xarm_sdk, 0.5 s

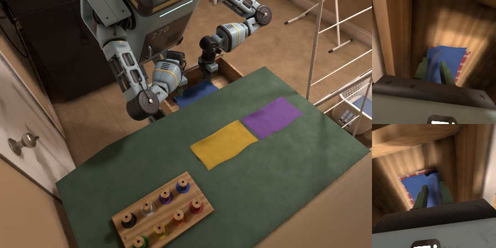R 208 -45 726, 5 0 -100, -98 17 -5, 30. L 240 136 722, 5 -1 -100, 98 -19 6, 30. Base. Camera 859 -602 1645, -42 40 -81, 68 73 0
right.set_servo_cartesian([208.0, -44.6, 725.7, -177.1, 0.4, -99.7])
right.set_gripper_position(230)
left.set_servo_cartesian([239.6, 136.1, 722.1, 176.8, 0.1, 79.0])
left.set_gripper_position(234)
base.move(0.0, 0.0, 0.0)

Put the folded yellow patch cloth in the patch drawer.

right.set_servo_cartesian([233.9, -49.5, 773.5, -179.4, 0.2, -99.7])
left.set_servo_cartesian([265.1, 131.8, 769.7, 179.2, 0.0, 79.1])
base.move(0.1, 0.0, 0.0)
